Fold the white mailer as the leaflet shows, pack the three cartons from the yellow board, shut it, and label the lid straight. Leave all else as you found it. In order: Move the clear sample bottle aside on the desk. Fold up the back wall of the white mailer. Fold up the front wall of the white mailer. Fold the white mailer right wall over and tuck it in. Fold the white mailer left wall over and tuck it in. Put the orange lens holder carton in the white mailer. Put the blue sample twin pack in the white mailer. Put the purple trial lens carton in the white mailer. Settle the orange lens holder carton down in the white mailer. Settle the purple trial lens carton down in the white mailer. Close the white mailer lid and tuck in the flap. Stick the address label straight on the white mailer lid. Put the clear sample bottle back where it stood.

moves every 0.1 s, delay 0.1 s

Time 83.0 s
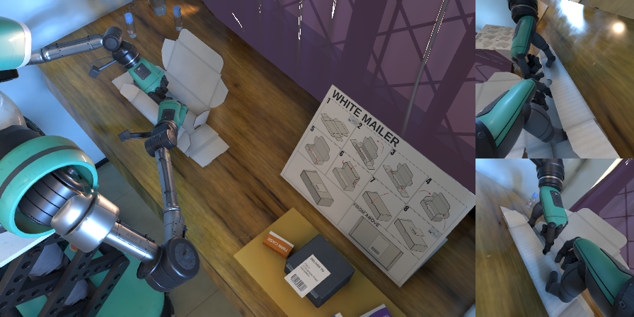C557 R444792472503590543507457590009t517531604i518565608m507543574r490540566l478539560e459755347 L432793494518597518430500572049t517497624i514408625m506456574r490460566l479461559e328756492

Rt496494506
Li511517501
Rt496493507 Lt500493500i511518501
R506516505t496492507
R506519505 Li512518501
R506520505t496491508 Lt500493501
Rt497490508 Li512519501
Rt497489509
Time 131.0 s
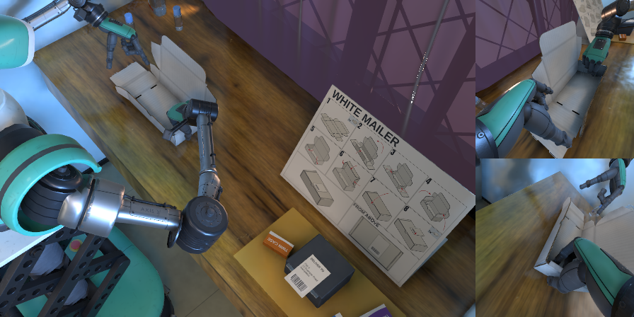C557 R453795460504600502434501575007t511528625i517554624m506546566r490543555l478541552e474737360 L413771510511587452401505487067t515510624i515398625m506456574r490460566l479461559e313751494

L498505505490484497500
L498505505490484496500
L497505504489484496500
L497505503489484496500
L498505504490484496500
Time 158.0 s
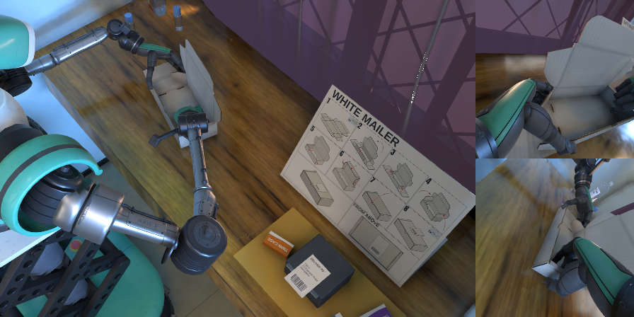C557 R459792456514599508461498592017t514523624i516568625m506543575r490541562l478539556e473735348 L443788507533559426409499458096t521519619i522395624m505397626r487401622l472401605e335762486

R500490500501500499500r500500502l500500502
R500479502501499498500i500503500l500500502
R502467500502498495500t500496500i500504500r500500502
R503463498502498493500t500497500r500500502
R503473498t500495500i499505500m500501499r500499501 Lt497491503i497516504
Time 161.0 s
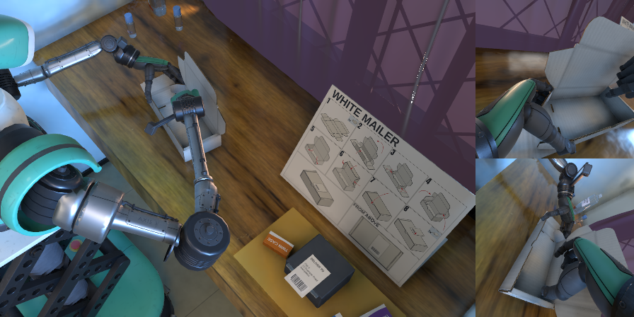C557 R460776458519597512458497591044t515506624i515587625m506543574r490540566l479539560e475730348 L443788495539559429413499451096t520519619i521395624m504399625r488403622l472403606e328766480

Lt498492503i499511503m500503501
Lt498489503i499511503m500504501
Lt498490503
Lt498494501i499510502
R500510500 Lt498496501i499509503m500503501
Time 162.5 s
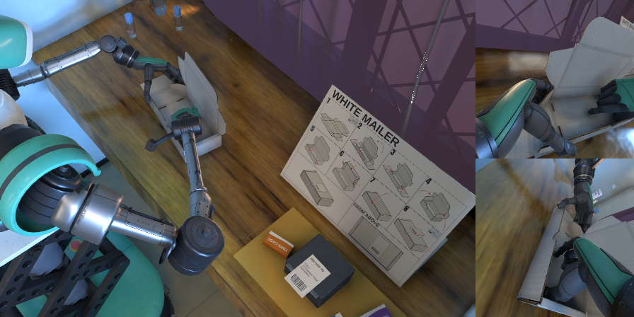C557 R458795458521597511460498592045t512505624i515587625m506543574r490540566l479539560e472737349 L442788495539559429413498451096t520522618i521392622m504396626r487401622l472401605e327766480

Rt505501501 L502499501t496512491i500484489m500483489r500477490l500489493
L499495506t498511491i500487491m500487491r500481490l500485489
Rt505502501 L494489514t497506494m500490493l499484487
Rt506502501 L490483521t499500499m500495497r500494496
L489482523t499498502
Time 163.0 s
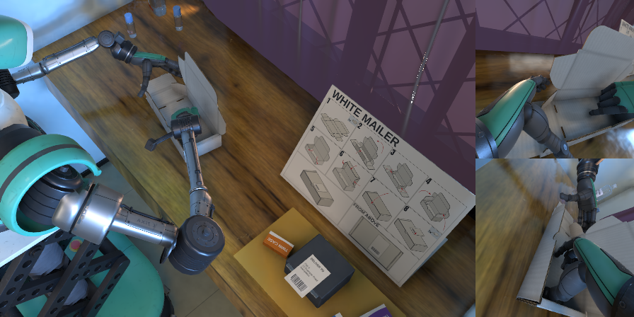C557 R458795458521597510460499592045t513505624i515587625m506543574r490540566l479539560e472737349 L441784498539559429413498451096t516534608i521376612m504378614r487378612l472385594e327765481

Rt507502501 L489482523l499496496
L489482522t500498503
Rt507502501 L491486518t500498502
Rt507503501 L496493509
hold
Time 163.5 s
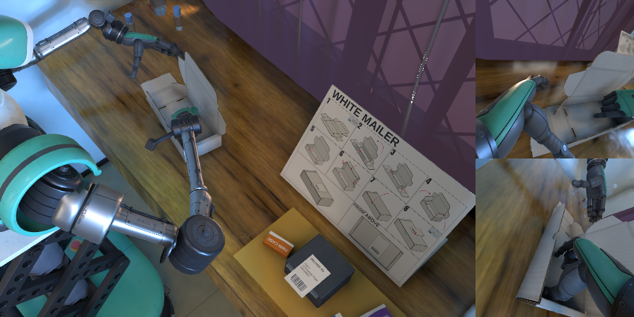C557 R459795458521597510460499592045t513505624i515587625m506543574r490540566l479539560e473737349 L435776509539559429413499451096t515531612i521376612m504376614r487375610l471381590e325761487

Rt508503501
hold
hold
hold
Rt508503500 L503501501
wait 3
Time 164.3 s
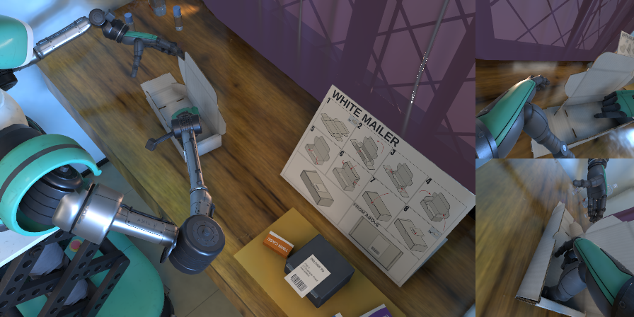C557 R459795458521597510460499592045t514506624i515588625m506543574r490540566l479539560e473737350 L435776509539559429413498451096t515531612i521376612m504376614r487375610l471381590e325761487

Rt507504501
hold
Lt499498501i499502502m500507502r500502500
Lt501493505i497508506m500538503r499520505l500506506
Rt506504500 Lt502488508i496514509m501568485r500564497l503537516
Lt500485509i496516509m502567466r502577472l506571500
Lt500488506m502543463r503559455l507571468
Rt505505501 Lt500493503m502515475r503525460l506541454
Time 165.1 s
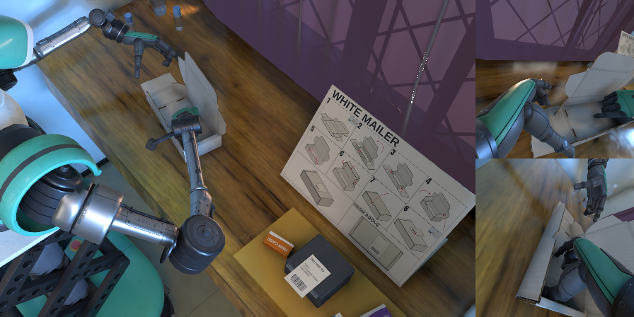C557 R459795458521597510460499592045t514506624i515587625m506543574r490540566l479539560e473737350 L435776509539559429413498451090t516520620i517388621m504441602r487435608l473420607e325761487

Lt499497501l502511468
Lm500501494r501501493
Ll500500497
Rt505505501 Lr500500498
hold
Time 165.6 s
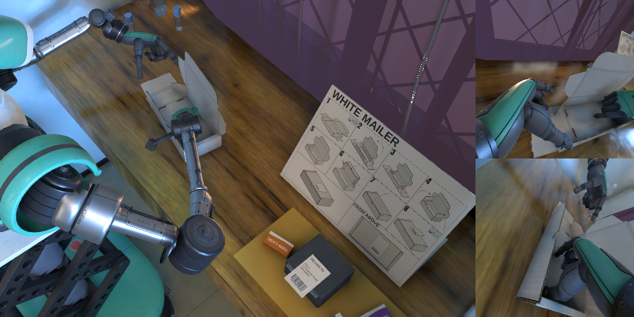C557 R459795458521597510460499592044t514506624i515588625m506543574r490540566l479539560e473737349 L435776509539559429413499451072t515513623i516394624m506457575r490460567l478461561e325761487

Rt505506501
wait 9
Ri500499501 L500501501501501501500t500496501i499505502
Rt505506501 L495502499506506501500t500497501i499502501
L489502497511511501500t500495501i499504501
Rt504505501i501500500 L486501496513513502500t500497501i500502501
Rt503508500i501494500m500500499r500500499l500500499 L486500496514514502500t500495501i500503501
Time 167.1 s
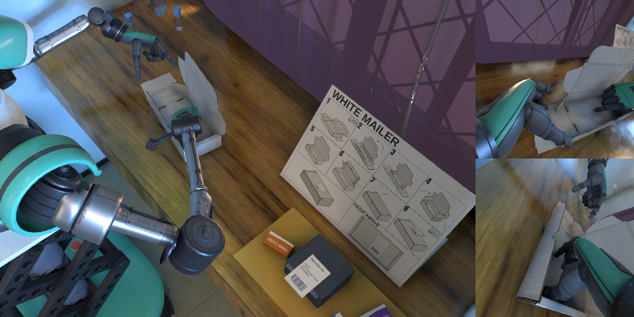C557 R459795458521597510460499592044t513506624i515587626m506543574r490540566l479539560e473737349 L432776508533565431409501458067t515509624i515397625m506457574r490460566l478461560e324760488

Rt502516499i501486499m500500497r500500497l501500497 L486500496514514502500t500496501i500504501l501500499
Rt503524498i502478498 L486500495514514502500t500488502i500512503m500500498r500499498l501500498
Rt503522498i502481498m500500497r500500497l501501497 L487500495514514502500t500497500i500503500m501500500r500499500l501500500
Rt502515499i501492499m500500497r500500497l501500497 L487500495514515502500t500496501i500503501l500499500
Rt503506500i500504500m500500497 L487500495514515502500t501484501i501516501m500500498r500500499l500499499
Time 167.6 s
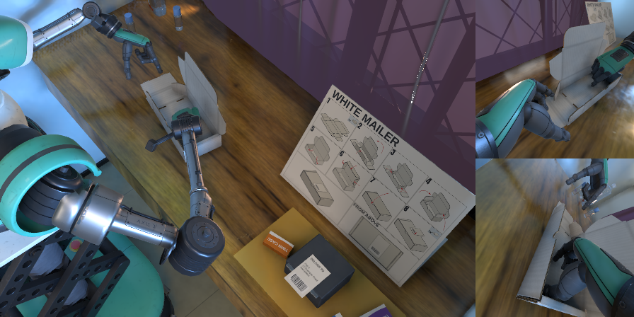C557 R459795457521597511460499592031t512512624i516572625m506543571r490540563l479539557e472737349 L424777506515582445402507482052t515499626i515407627m506457573r490460565l479461559e320756491

Rt503502501i499508501m500500497r500500497l500500498 L487500494514514502500t500500499i500496498m500500501r500500501l499500500
Rt503500501i499510501m500500497l500500498 L488499493513514502500t500504498i500498497l500501501
Rt504499501i500510501m500500497r499501498l500501499 L488499493513514502500t500508498i500490498m500500502r500500501
Rt504498501i500509501m500501499r499502500l500501500 L488500490514513501500t500501499i500500499
Rt504498501i500507501m500500501r499501501l500501501 L488501487515511500500t500491501i500509501m500500498r500500498l500500499
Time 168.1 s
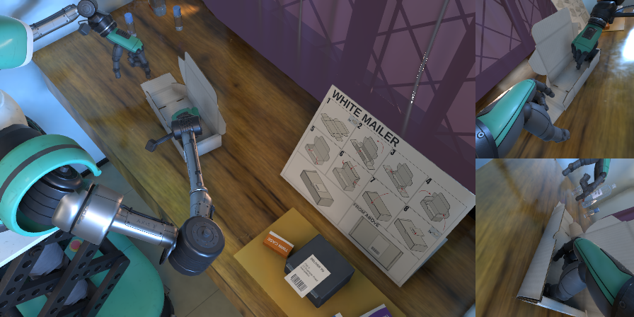C557 R459795458521597511460498592034t511512624i515577625m506543567r490540559l479539553e472737349 L416776503501594465401505509051t515499625i515408626m506457575r490460566l479461560e317752494

Rt503498500i500506500m500500503r500501502l500500502 L489502484516510499500t500480500i501521500m500500497r500500497l501500497
Rt503498500m500500503r500500503l500499502 L491502481516509497500t499500500i500499500m500499500r499500500l500499500
Rt503497500i500505500m500500503l500499502 L492503478516508496500t500506499i500493499m500500501r500500501l500500501
Rr500500502l501500502 L493505477517507494500m500500502r500500502
Rm500500502r500500502 L496511480517507493500
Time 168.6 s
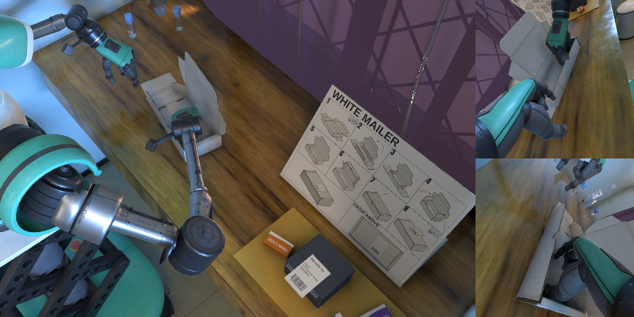C557 R459795458521597511460498592038t512510624i515583625m506544569r490541562l478539556e472737349 L410777495501600494404503528042t515492625i515413626m506456574r490460565l479461559e307750493

Rm500500502 L499519486515508492500
Rl500500501 L504530497513508490500
L509537507511507489500
Rr500499501 L511528513507505493500
L512513516503502497500
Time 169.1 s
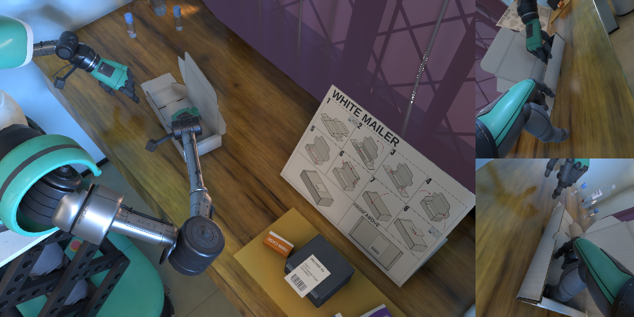C557 R459795458521597511460498592038t511510623i515583625m506544572r490541564l479540558e472737349 L411789491519596519409509541048t515497624i515410625m506457574r490460566l478461560e298750488

L512504517
L513503516
Ri500503500m500500501 L516502512498498502500
L519501508496495505500
L523501503495493508500
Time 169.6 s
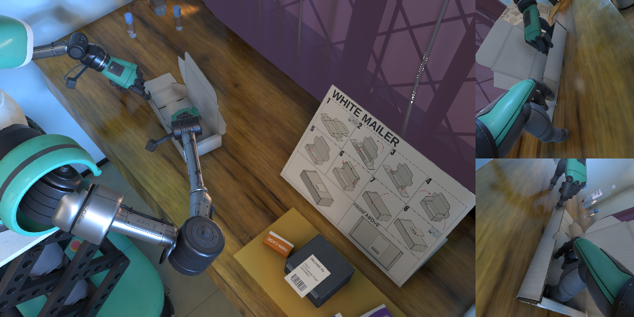C557 R459795458521597511460498592038t511510623i515583625m506544572r490540565l479540558e472737349 L417792498520596520410510542048t515497624i515410625m506457574r490460566l478461560e304753488

Rt504497501 L525502499493492510500
L524500494492491513500
L521499489491491514500i499498500
L519498483491492514500
L516498478491493513500
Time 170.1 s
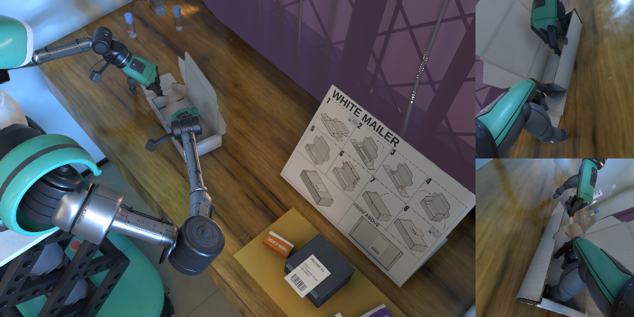C557 R459795458521597511460498592039t511510624i515584625m506544573r490540565l479540558e472737349 L427792496500600509404497529048t515497624i515410625m506457574r490460566l478461560e324758490

L510498473494495509500
L503498471496497505500
L495498474498498503500
L491497481
L493499489
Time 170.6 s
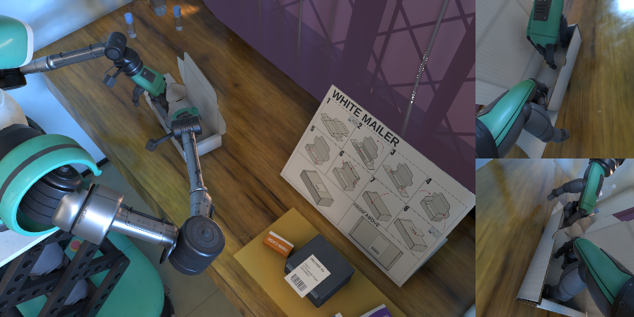C557 R458795458521597511460498592040t511509624i515585625m506544573r490540565l479540558e472737349 L429791483485599498403486521049t515497624i514409626m506456574r490460566l478461560e333760488

Li501500500
L500501500500501500500
hold
hold
hold
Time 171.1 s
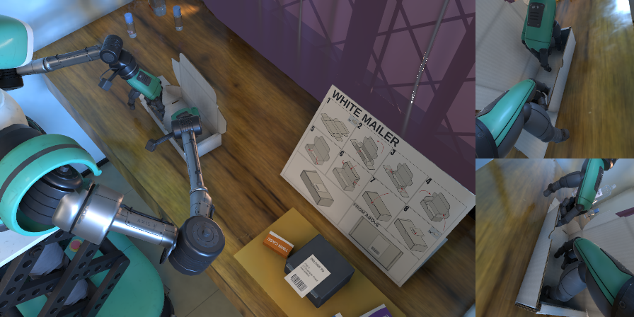C557 R458795458521597511460498592041t511508624i515585625m506544573r490540565l479540558e472737349 L427790480485599498403486521049t515497624i515409625m506456575r490460566l478461560e331760488

hold
L501501502i501501499
L505501512
L508501523m499500499
L505500528i500501500
L498499528i499500501
L490498526m501500500
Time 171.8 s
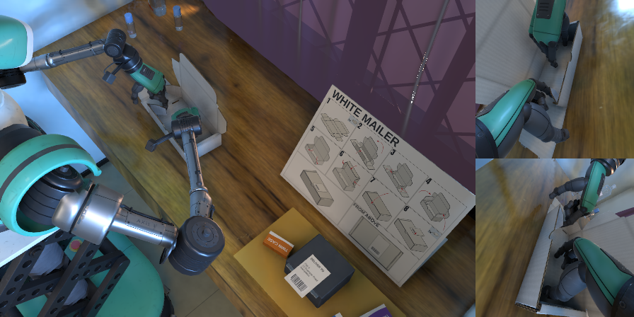C557 R458795458521597511460498592041t511508624i515585625m506544573r490540565l479540558e472737349 L429791487485599498403486522048t515497624i516410625m506456574r490460566l478461560e333759489

L485496523
L489497514
L496500505
L501501501
hold
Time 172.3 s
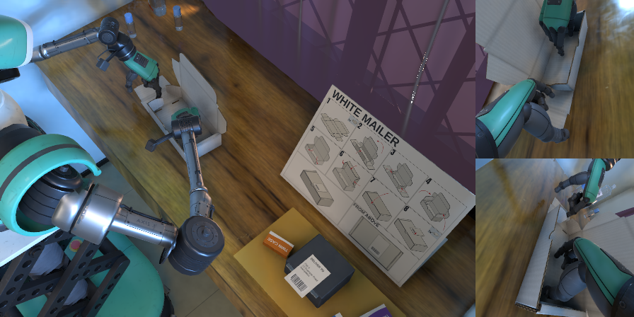C557 R458795458521597511460498592041t511508624i515585625m506544573r490540565l479540558e472737349 L424789496485599498403486522049t515497624i515410625m507456574r490460566l478461560e328756492

hold
L504501514494496499500
L508501527488492497500
L510500533485490496500
L511501532486490495500
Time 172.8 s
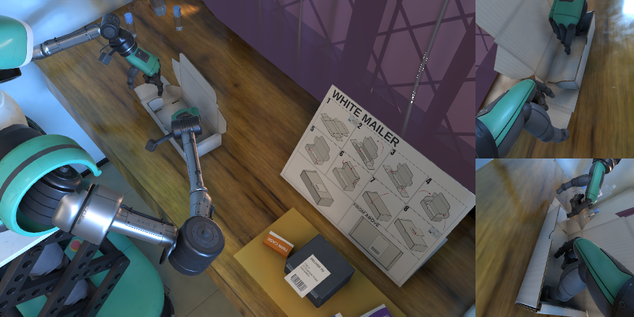C557 R458795458521597511460498592041t511508624i515585625m506544573r490540565l479540558e472737349 L425789501487599489402489518049t515497624i515410625m507456574r490460566l478461560e330756492

L519503525486491495500
L526505515487493495500
L525506501490495496500
L518507490495497496500
L510507480500500496500
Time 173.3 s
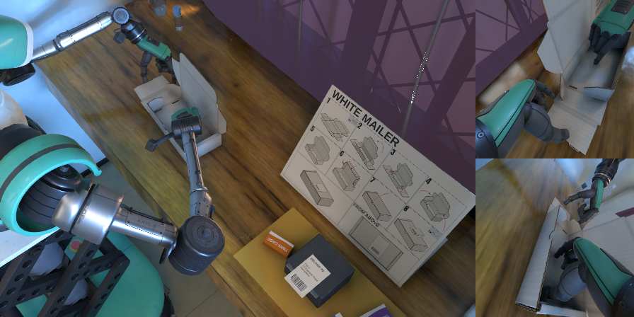C557 R459795458521597511460498592041t511508624i515585625m506544573r490540565l479540558e472737349 L435790510498594465400500505048t515497624i515410625m507456574r490460566l478461560e339756492

L504505475505502495500
L503503474510504495500
L506502476513506494500
L514500479514506494500
L521499482514505496500i503497500
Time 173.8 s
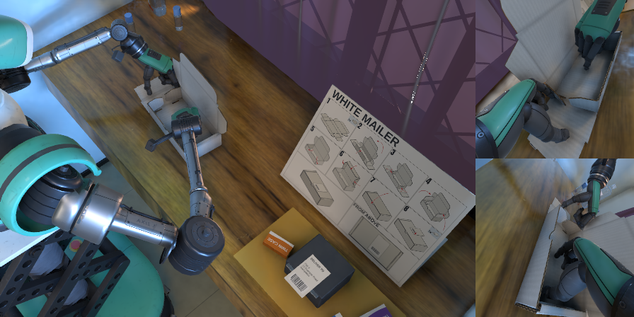C557 R458795458521597511460498592042t511507624i514585625m506544573r490540565l479540558e472737349 L438792499505597476401508510047t515497624i513412625m507456574r490460566l478461560e335760487

L524498489510503499500
L521498497506501500500i502495499
L513499501
L506500502i500495499
hold
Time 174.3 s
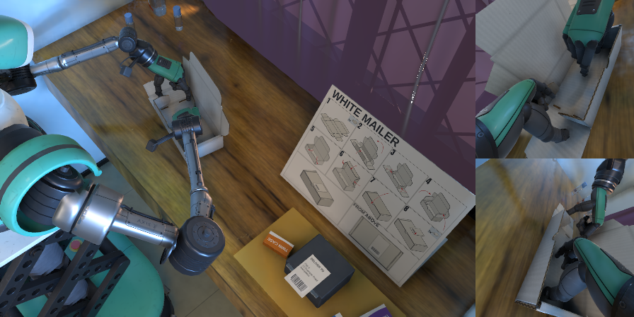C557 R459795458521597511460498592044t510506624i514586625m506544573r490540565l479540558e472737349 L447791494508599490402509515048t515497624i516412625m507456574r490460566l478461560e340761486

Li499494499
L501501500500500501500
Li498495500
Li498496500
L499501502499500500500
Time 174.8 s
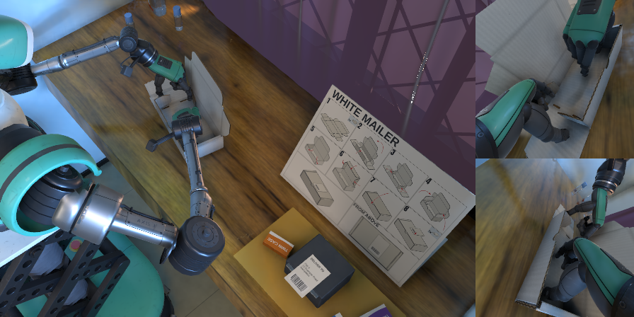C557 R459795458521597511460498592044t510506624i514586625m506544573r490540565l479540558e472737349 L447791494507599490402509516049t515497624i516409625m507456574r490460566l478461560e340761486

L486501508494501501500
L472502516488503502500i499500499
L474502525486505503500t500495500i500505500
L484501529489507503500t500487500i501513501m500500498r500500498l501499498
L493499523495511500500t500499498i501503498m500500501r499500500l501500500
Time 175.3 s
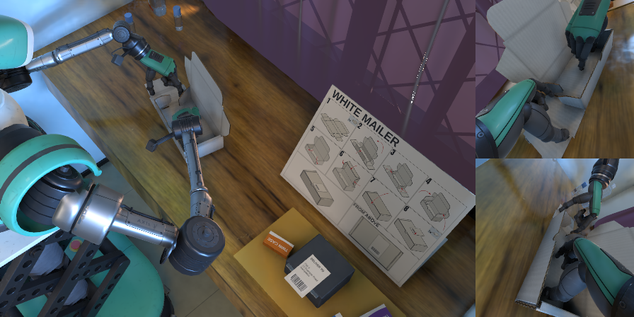C557 R459795458521597511460498592044t510506624i514586625m506544573r490540565l479540558e472737349 L439792500505597478402509518049t515496624i514408625m507456574r490460566l478461560e336759488

L496500514500514496500t500497498i500503500m500500501r499500500
L496501509504516494500t501487499i501514499m500500499r500500499l500500499
L495501509505516493500t500503498i500501493m499500500r500500501l500500501
L495502509505516493500t500503493i500498492l500500501
L496502510505516493500t499506491i499492492m500500501r500500501l500500501
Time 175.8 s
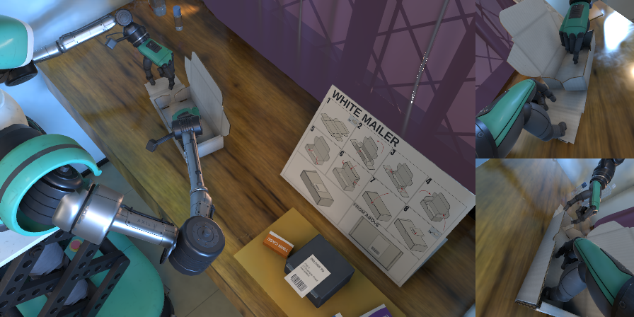C557 R459795458521597511460498592044t510506624i514586625m506544573r490540565l479540558e472737349 L435791507506597476410515542028t516484623i516424624m506456573r490460565l479461559e340756492

L496503510504516493500i499500492
L496503511504516493500t500496491i500504492
L496502512505516493500t501494492i501504493
L496501511505515494500t500495496i500503500
L498501507503510496500t500490497i501509499m500500498r500500498l500500498
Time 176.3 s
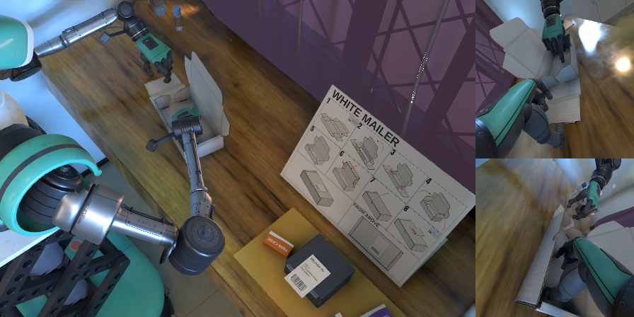C557 R459795458521597511460498592044t510506624i514586625m506544573r490540565l479540558e472737349 L433792513513598482429522567032t516486610i515421610m506456574r490460566l478461560e344752494

Lt500499499i500502499m500500501r500500499l501500500
L501501501t501494498i501506496m500500498r500500498l501500498
Lt501502499i500497498m500500501r500500501l500500501
L502501501t500503499i500497499l500500501
L507503501500502501500t500504500
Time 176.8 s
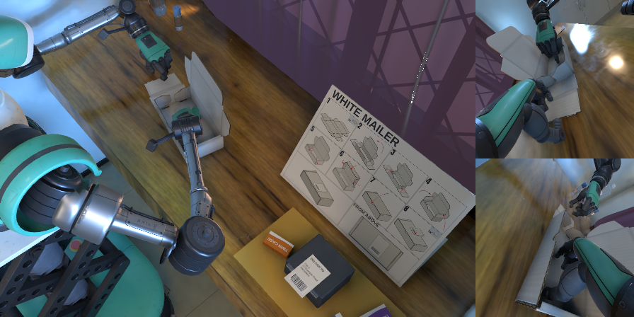C557 R459795458521597511460498592044t510506624i514586625m506544573r490540565l479540558e472737349 L432792515515597484436522573022t516479607i517427607m506456573r490460565l479461558e346751495

L513505501500503501500
L511508500t500501500
L505511499
L501512499
L501512500
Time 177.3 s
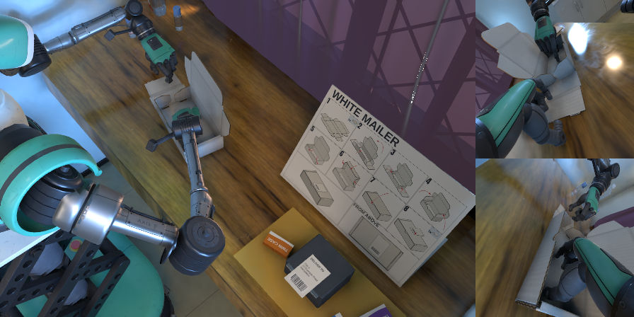C557 R459795458521597511460498592044t510506624i514586625m506544573r490540565l479540558e472737349 L436795515514598483437522575028t516483607i516423607m506456574r490460566l479461560e351749494

hold
hold
L501506500
hold
R500512498 Lt499501500
R500516500 L503505497t499501501
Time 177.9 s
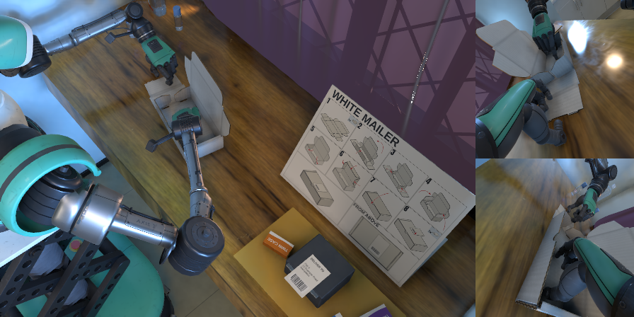C557 R459795458521597511460498592044t510506624i514586625m506544573r490540565l479540558e472737349 L436797515514598484437521575028t517483606i516423607m506456574r490460566l479461560e352749494

R499520501 L504505494
R499521500 L506505492
L506505493t500501500
L507505493
L507505491
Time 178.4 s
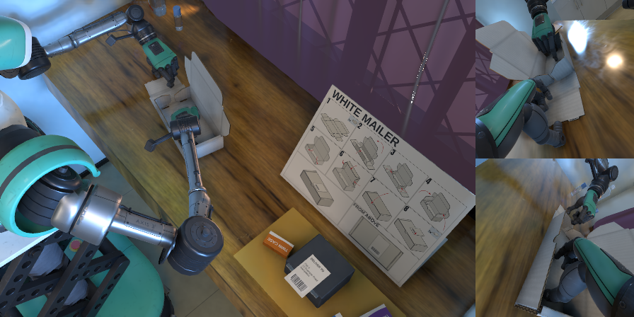C557 R458795459522597512460498592046t509502623i513583625m506544573r490540565l479540558e472738350 L437797512514598485437521575030t515485607i516423607m506456574r490460566l479461560e352750493

hold
Lt502497499
L505506494
Lt503495499
L505503494
L505499494t503494498
L506494494498500499500t504493498
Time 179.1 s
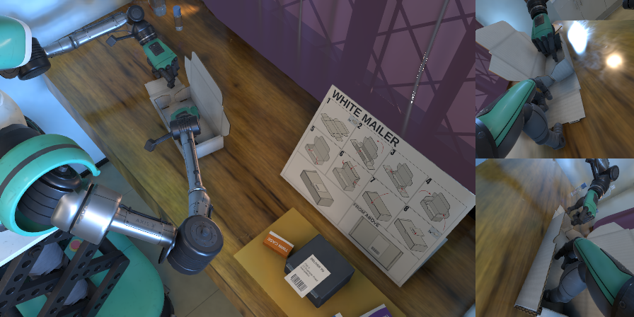C557 R458795459522597512460498592046t508502623i513582625m506544573r490540565l479540558e472738350 L437796511514598485437520575032t514487608i516423607m506456574r490460566l479461560e351751493

L506489494497500498500t504492497
L506485492496500498500t504491496
L507485490495500497500t504491495
L509486488495500497500t504491495
L510489486495500497500
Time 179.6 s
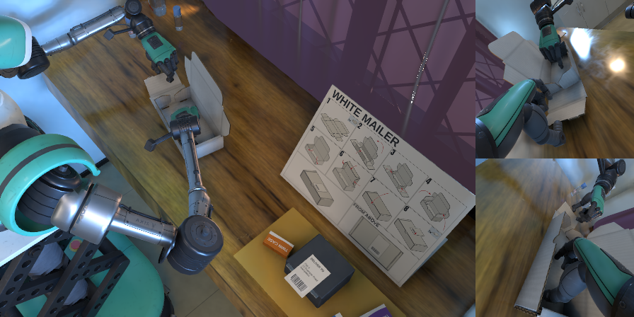C557 R458795459522597512460498592046t508501623i513582625m506544573r490540565l479540558e472738350 L438789510517597481438526574027t516482606i516423607m506456574r490460566l479461560e351750493

L508496489496500498500
Lt502501500
Lt501503501
Lt501505502
Lt501506502
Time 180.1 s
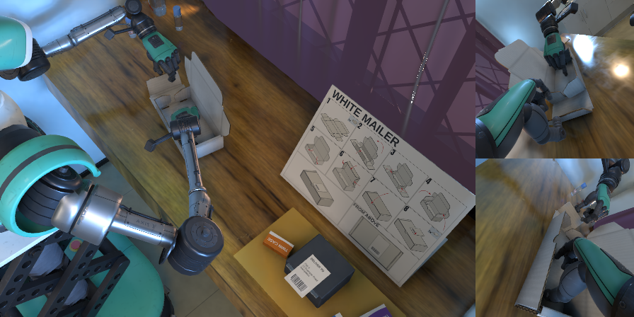C557 R458795459522597512460498592046t508503623i513583625m506544573r490540565l479540558e472738350 L440785507520595477439530574023t517478604i516423607m506456574r490460566l479461560e351751493

Lt501506502
Lt501505501
Lt501504501
hold
Lt501502500
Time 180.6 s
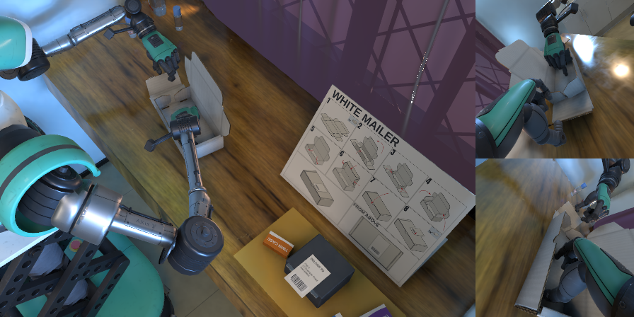C557 R458795459522597512460498592046t508502623i513583625m506544573r490540565l479540558e472738350 L440785507520595477439530574029t516484607i516423607m506456574r490460566l479461560e351751493

hold
R502519498 L499508505500500501500
R503517496 L493511517502500503500
R503516496 L490518521503500504500
L493526516t500499499
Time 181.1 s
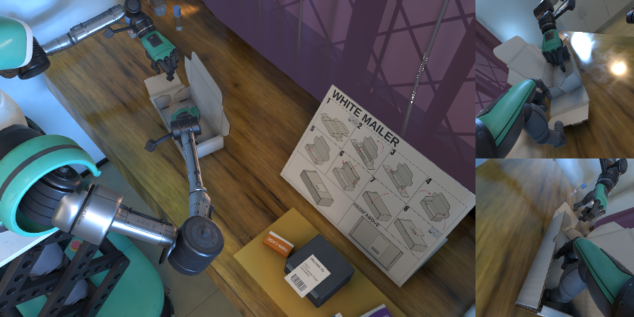C557 R459795458521597512460498592045t509504623i513584625m506544573r490540565l479540558e472737349 L438788511517596479439527574030t517485607i516423607m506456574r490460566l479461560e351750493

L500526503
L508516490499500499500t499499500
L511504482498500497500
L510496480496500495500
L508487482496500492500
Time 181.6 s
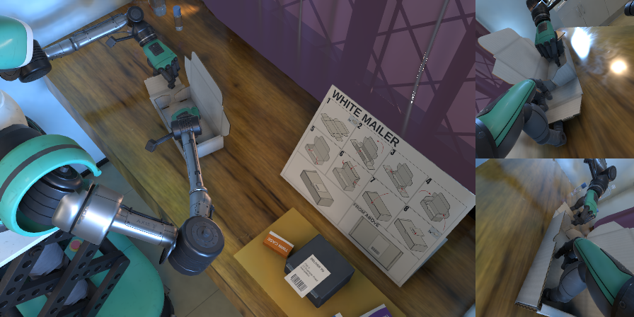C557 R459795458521597512460498592045t509504623i513585625m506544573r490540565l479540558e472737349 L439795508519596479439529574029t516484607i516423607m506456574r490460566l479461560e351752492

L505478484499501491500e483509498
L504471483503502492500e482507500
L506470479504503493500
L509473474503504494500
L512479471503504495500t501499499
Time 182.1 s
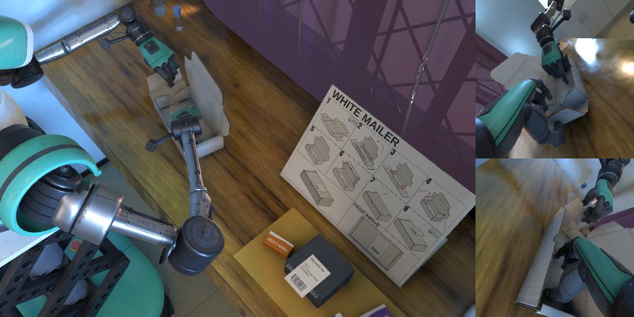C557 R459795458521597512460498592045t509504623i513585625m506544573r490540565l479540558e472737349 L442782498532593480446535577029t516484607i516423607m506456574r490460566l479461560e345756490

L515486469503504496500
L516493468502504497500
L512495478503503500500
L504494496505501503500
L494490516507499504500
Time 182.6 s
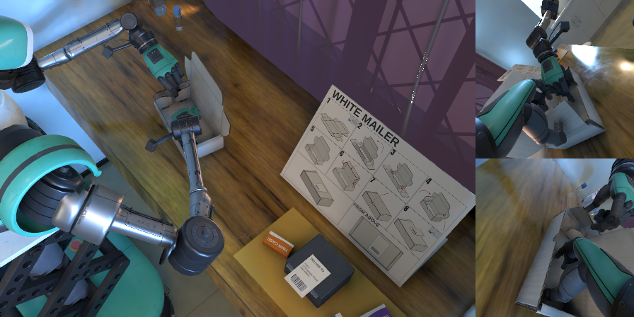C557 R459795458521597512460498592045t509504623i513585625m506544573r490540565l479540558e472737349 L447775484535592484453532582028t517483607i516423607m506456574r490460566l479461560e346758488

L485488532508498504500
L480487541509498504500t499500500
L478487546508498503500
L483490538506498503500
L492496520503499502500
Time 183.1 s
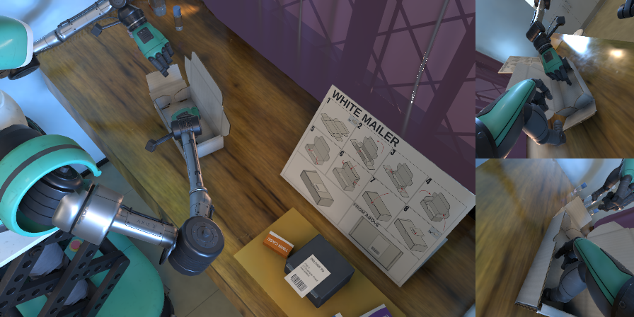C557 R459795458521597512460498592045t509504623i513585625m506544573r490540565l479540558e472737349 L438768502530595498449517584028t516483607i516423607m506456574r490460566l479461560e343752495

L499500506
hold
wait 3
L503502501
hold
hold
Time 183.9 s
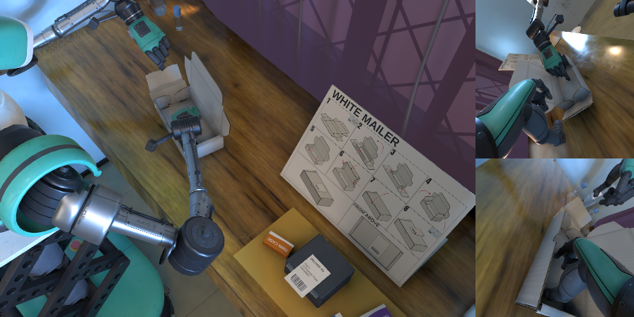C557 R459795458521597512460498592045t509504623i513585625m506544573r490540565l479540558e472737349 L436768505529596500448515584028t516483607i516423607m506456574r490460566l479461560e342750496

hold
Lt501501501i500499502
Lt502505508i499493510
Lt503513515i498483516
Lt498523515i499478514
Lt498523509i500483507
hold
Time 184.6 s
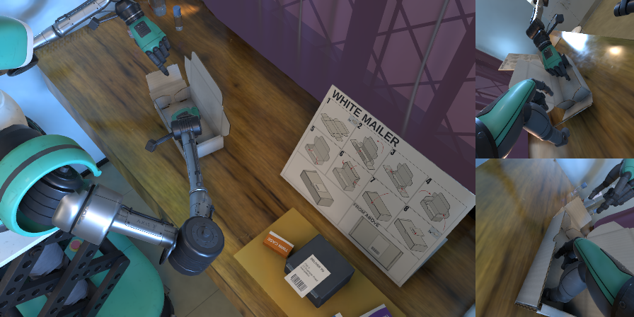C557 R459795458521597512460498592045t509504623i513585625m506544573r490540565l479540558e472737349 L437768505529596500448515584057t517501623i514401624m506456574r490460566l479461560e342750496

Li501496499
Lt499503499
hold
hold
hold
hold
